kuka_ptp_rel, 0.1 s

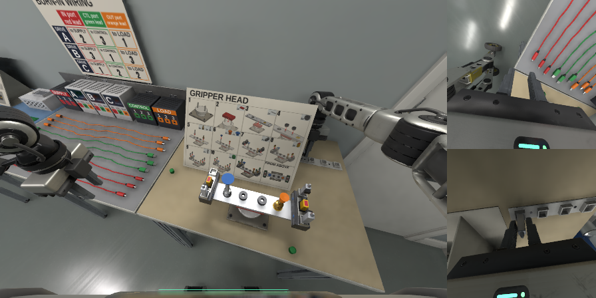R joints 73 31 -90 40 -86 93 17, 509 -323 888, -34 6 -94, -16 -99 0, 20. L joints 87 90 -97 130 -96 82 131, 301 350 992, 0 0 -100, 100 1 0, 29. Torso joints 490. Base. Head 0 49. Camera 118 0 1360, 66 0 -75, 0 -100 0

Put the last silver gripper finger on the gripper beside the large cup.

R: GRIP(0.3)
